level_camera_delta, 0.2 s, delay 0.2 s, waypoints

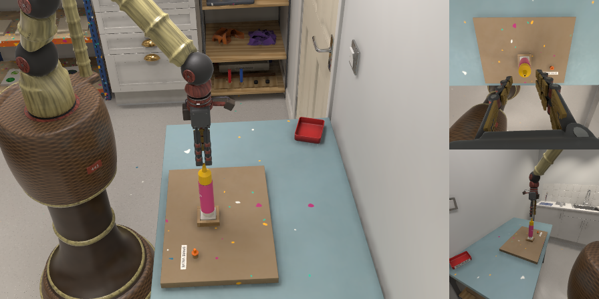R -98 966 1123, -1 100 0, 7 0 -100, 54. Base. Camera 1275, -2 65 76, 100 4 0

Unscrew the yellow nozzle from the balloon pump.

R500509499499538500500 B500500500
